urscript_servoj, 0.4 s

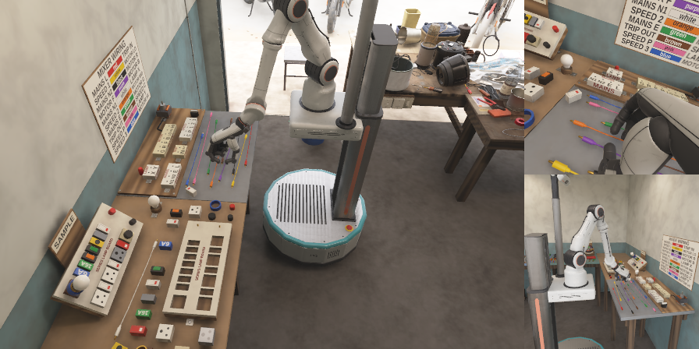R joints -39 26 137 40 -29 22, 472 311 54, 2 31 -95, 100 -7 0, 7, tips 24 46 154, 25 88 157, 9 62 106, -14 57 94, -30 56 85. Torso joints 584. Base. Camera 201 1439 1132, 6 -70 -71, -100 -8 0
servoj([-0.6797, 0.4470, 2.3915, 0.6986, -0.5083, 0.3798])
rq_move(241)
set_thumb([0.024, 0.046, 0.154])
set_index([0.025, 0.088, 0.157])
set_middle([0.009, 0.062, 0.106])
set_ring([-0.014, 0.057, 0.094])
set_little([-0.030, 0.056, 0.085])
set_torso([0.584])
set_base([0.000, 0.000, 0.0000])

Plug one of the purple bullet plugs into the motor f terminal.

servoj([-0.6821, 0.4560, 2.3927, 0.6886, -0.5191, 0.3914])
set_ring([-0.014, 0.058, 0.094])
